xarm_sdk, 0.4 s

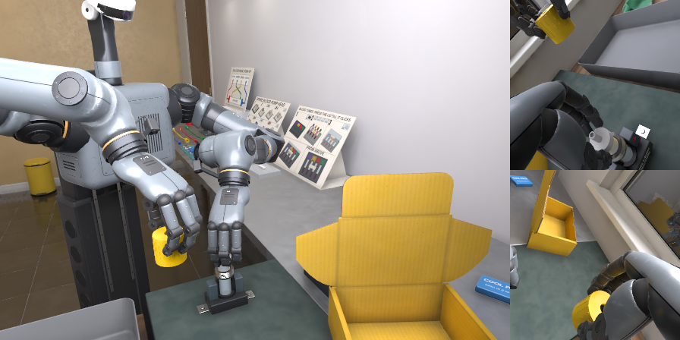R 533 -237 235, -1 0 -100, 100 6 -1, 37, tips 17 20 124, 26 71 124, 6 77 124, -14 68 121. L 500 -88 119, -1 0 -100, -49 87 1, 30, tips 16 -22 124, 26 -69 125, 6 -67 124, -14 -63 121. Base. Camera 938 -558 496, -57 76 -30, 81 59 -4
right.set_servo_cartesian([533.1, -236.9, 234.8, -179.7, 0.2, 93.5])
right.set_gripper_position(329)
right.move_thumb(16.9, 20.4, 123.7)
right.move_index(25.7, 71.2, 124.3)
right.move_middle(5.6, 77.0, 124.3)
right.move_ring(-14.4, 67.8, 120.8)
left.set_servo_cartesian([499.8, -88.1, 118.5, 179.6, -0.2, -150.5])
left.set_gripper_position(261)
left.move_thumb(16.4, -22.0, 123.8)
left.move_index(25.5, -69.0, 124.6)
left.move_middle(5.6, -67.1, 124.3)
left.move_ring(-14.0, -63.0, 121.0)
base.move(0.0, 0.0, 0.0)

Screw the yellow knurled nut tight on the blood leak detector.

right.set_servo_cartesian([524.3, -200.6, 217.9, -180.0, 0.1, 100.0])
right.set_gripper_position(195)
right.move_thumb(18.4, 46.4, 116.7)
right.move_index(26.7, 61.2, 122.2)
right.move_middle(4.6, 63.0, 120.3)
right.move_ring(-16.5, 67.9, 120.9)
left.set_servo_cartesian([502.6, -64.1, 165.1, 179.7, -0.2, -149.0])
left.set_gripper_position(506)
left.move_thumb(16.4, -8.6, 123.8)
left.move_index(26.7, -85.0, 124.5)
left.move_middle(5.6, -84.8, 124.3)
left.move_ring(-16.2, -84.2, 121.1)
